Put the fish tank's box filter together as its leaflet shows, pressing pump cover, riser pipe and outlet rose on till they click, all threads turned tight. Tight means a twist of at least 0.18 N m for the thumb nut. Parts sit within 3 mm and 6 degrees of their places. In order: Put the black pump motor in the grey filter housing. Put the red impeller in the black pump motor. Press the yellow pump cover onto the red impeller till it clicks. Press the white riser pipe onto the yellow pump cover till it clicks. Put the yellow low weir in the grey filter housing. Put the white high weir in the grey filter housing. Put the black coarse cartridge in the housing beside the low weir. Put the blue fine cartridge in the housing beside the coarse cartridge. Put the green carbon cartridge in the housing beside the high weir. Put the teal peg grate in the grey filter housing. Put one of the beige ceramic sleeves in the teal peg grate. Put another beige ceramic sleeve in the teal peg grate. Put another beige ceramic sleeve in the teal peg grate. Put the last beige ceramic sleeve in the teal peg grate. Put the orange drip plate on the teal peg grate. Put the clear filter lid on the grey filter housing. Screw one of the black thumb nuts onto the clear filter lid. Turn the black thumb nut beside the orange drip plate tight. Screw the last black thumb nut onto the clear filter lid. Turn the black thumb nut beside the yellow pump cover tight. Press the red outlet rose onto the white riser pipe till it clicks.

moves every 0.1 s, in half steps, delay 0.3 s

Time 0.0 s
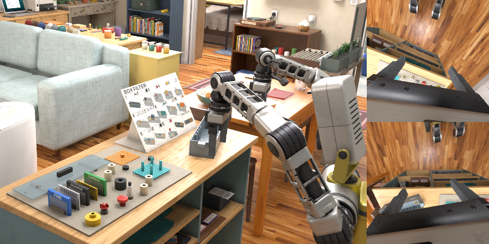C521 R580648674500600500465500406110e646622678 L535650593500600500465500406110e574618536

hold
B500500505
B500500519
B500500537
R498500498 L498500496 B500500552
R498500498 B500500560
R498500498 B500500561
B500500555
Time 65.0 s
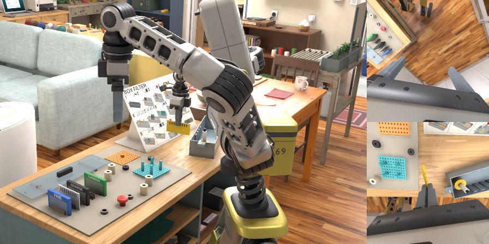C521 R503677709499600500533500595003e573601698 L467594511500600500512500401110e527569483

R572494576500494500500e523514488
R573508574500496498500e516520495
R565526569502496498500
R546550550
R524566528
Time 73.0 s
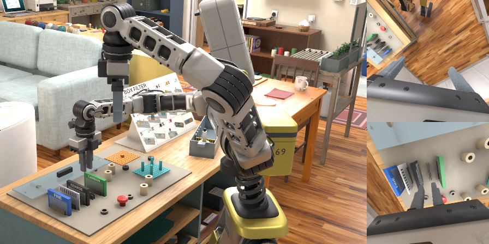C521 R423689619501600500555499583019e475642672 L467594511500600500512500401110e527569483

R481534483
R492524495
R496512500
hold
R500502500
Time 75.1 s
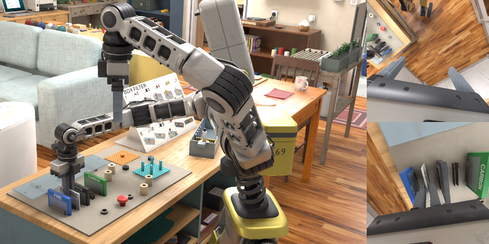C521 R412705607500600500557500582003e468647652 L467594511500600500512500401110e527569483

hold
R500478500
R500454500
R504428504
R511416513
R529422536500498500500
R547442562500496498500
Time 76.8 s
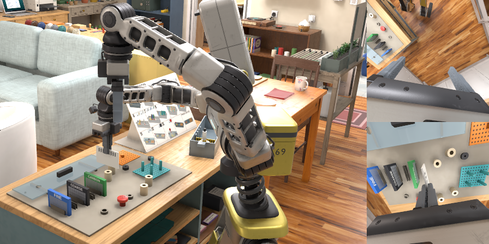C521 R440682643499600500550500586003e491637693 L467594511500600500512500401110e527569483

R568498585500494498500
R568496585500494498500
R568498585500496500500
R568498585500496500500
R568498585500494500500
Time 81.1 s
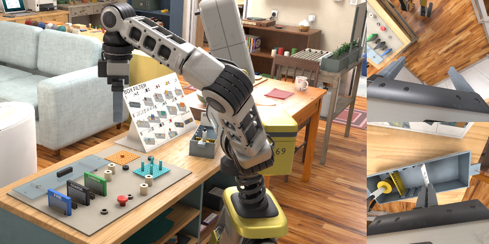C521 R543689774500600500524500597003e564619706 L467594511500600500512500401110e527569483

R500512500
R500524500
R500534500
R500538500
R500538500
R498538500
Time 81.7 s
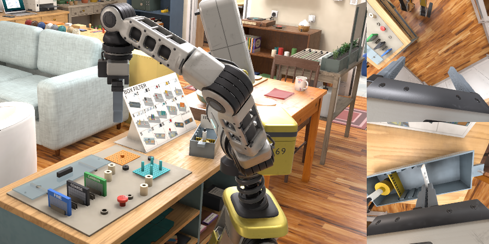C521 R543692774500600500524500597003e564621706 L467594511500600500512500401110e527569483

R500536500
R500530500
R500520500
R500512500
R500506500
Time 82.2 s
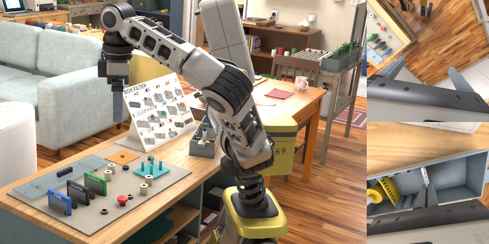C521 R543703774500600500524500597003e562626707 L467594511500600500512500401110e527569483

hold
hold
R500502500498498500510
hold
R500502500500500500500
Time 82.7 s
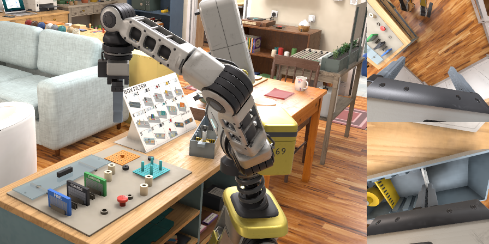C521 R543705774500600500524500597003e561628708 L467594511500600500512500401110e527569483

hold
hold
hold
R500474500
R496448496e520472496
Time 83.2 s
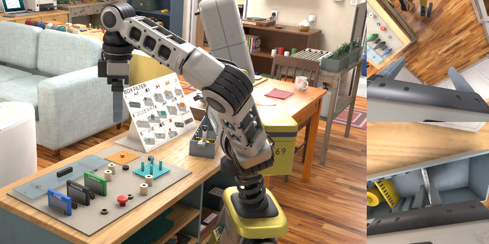C521 R543706774500600499523500597013e560628708 L467594511500600500512500401110e527569483

R482432477500502500500e535460487
R465430457
R449450436500504500500
R436476421500506500503
R430494414500506500500
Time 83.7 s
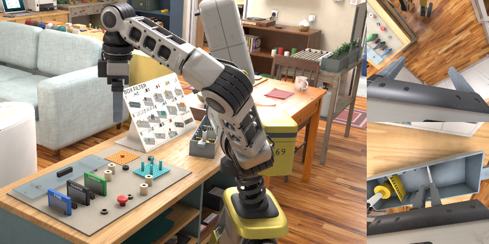C521 R540694770500600500524500597013e565622706 L467594511500600500512500401110e527569483

R431500412498506502500
R431502412498506502500e506486494
R431502412498508500503e498492500
R429502412498508500500
R431502412500506500500
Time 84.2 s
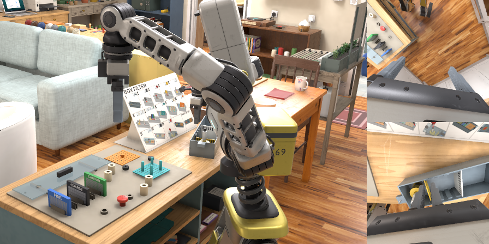C521 R523689749500600500529500596016e572611701 L467594511500600500512500401110e527569483

R431502412500506502500
R430502414498506502503e473504514
R430502414498506500500e462510519
R430502414500506500500e454512521
R432502415500506500500
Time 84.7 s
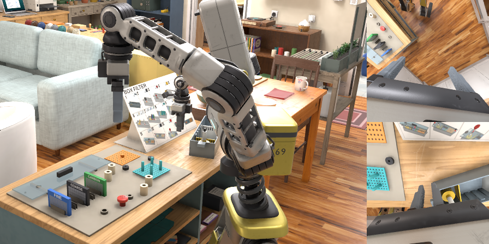C521 R504690725500600500535500594022e568608703 L467594511500600500512500401110e527569483

R432500415498506500503
R431500412498506500500
R431502412500506500500
R430502414500508500500
R430500414500508502500
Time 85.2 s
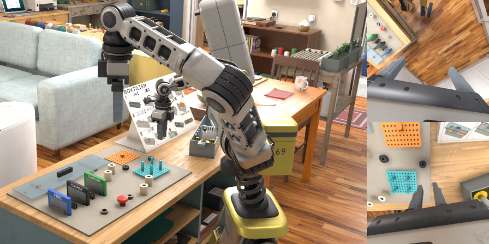C521 R485690701500600500540500592025e555612708 L467594511500600500512500401110e527569483

R432500415500506502500
R432502415500506500503
R430502414500506500500
R430500414498506500500
R430500414500506500500
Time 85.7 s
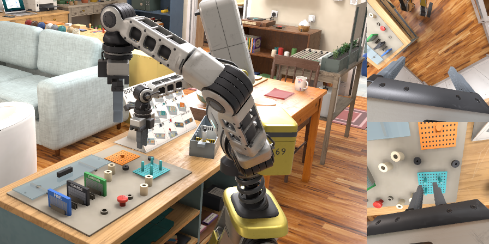C521 R467690677500600500545500589025e532621711 L467594511500600500512500401110e527569483

R430500414500506500500e401530456
R432502415500506502500
R432500415500506502500
R433502413500506500500
R430500414500506500500
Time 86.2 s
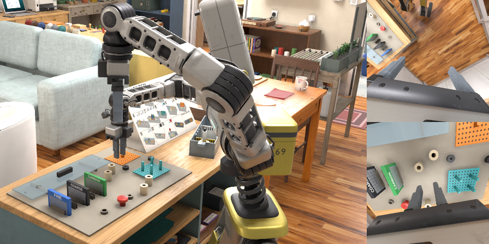C521 R447690654501600500551500586028e504633702 L467594511500600500512500401110e527569483

R430502414500506500500
R432504415500506502500
R436510421500506502500
R443520429
R462528453
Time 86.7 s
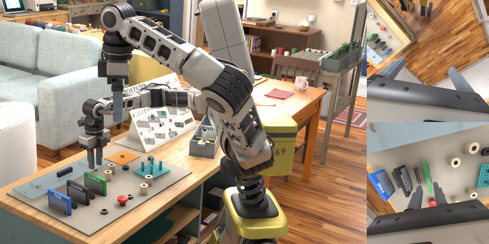C521 R429691630501600500556499583028e481638683 L467594511500600500512500401110e527569483

R480530476
R492522493
R498512500
R498504500
hold
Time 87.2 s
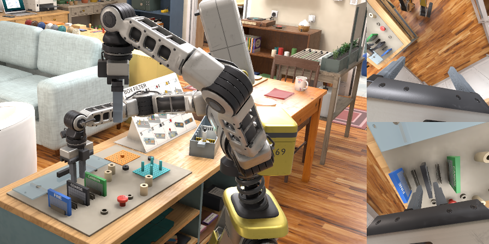C521 R418696616501600500557499582028e471641665 L467594511500600500512500401110e527569483

R500500500
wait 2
R500512498
R500522498
R500526498
R498524500
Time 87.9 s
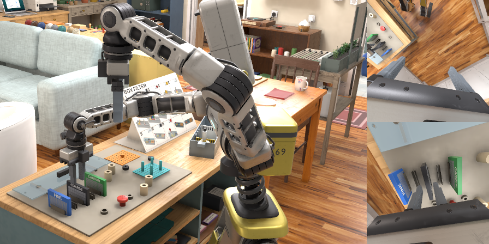C521 R418698616500600500557500582028e471642665 L467594511500600500512500401110e527569483

R500520500
R500514500
hold
hold
R500500500500500500472
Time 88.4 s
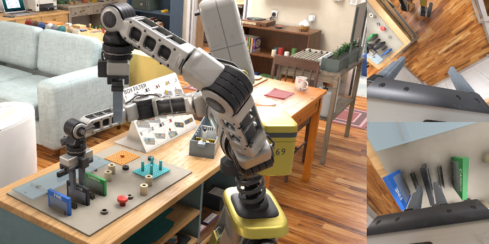C521 R418704616500600500557500582028e471644664 L467594511500600500512500401110e527569483

hold
hold
hold
hold
hold
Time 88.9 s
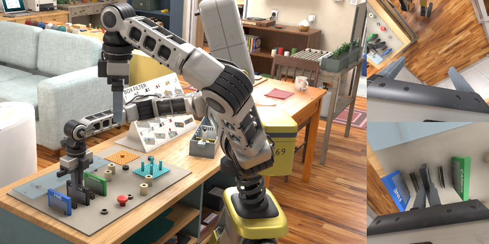C521 R418705616500600500557500582011e471644664 L467594511500600500512500401110e527569483

R500480500
R502456502
R507430509
R519420519500498500500
R537428543500496500500
R555448562500494500500
R566470575500494498500
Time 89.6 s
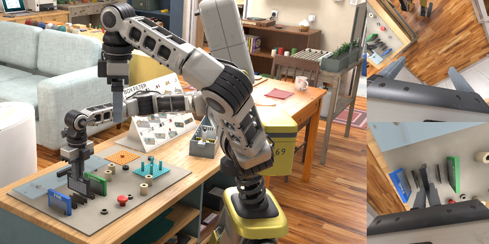C521 R419696616500600500557500582011e471641666 L467594511500600500512500401110e527569483

R572484580500494498500
R572492580500492498500
R572492580500492498500
R572492582500494498500
R574492582498494498500
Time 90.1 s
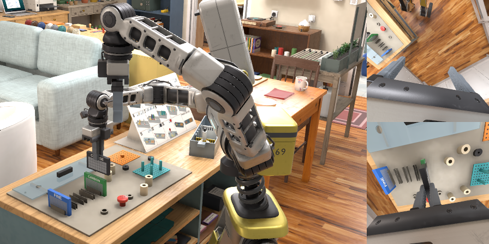C521 R435683635499600500553500585011e482636685 L467594511500600500512500401110e527569483

R572492582500494498500
R572492580500492498500
R572492580500492500500
R572492580500494500500
R572490580500494498500
